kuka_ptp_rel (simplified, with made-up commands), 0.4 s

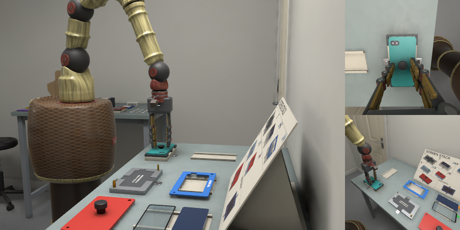R joints 26 13 42 101 1 24 -112, 458 -202 54, 1 0 -100, -100 7 -1, 44. Torso joints 310. Camera 700 -1575 389, -14 98 -16, 99 14 -2

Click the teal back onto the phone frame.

PTP_REL {A1 0.07, A2 -6.63, A3 -2.57, A4 4.02, A5 -0.13, A6 5.17, A7 0.07}
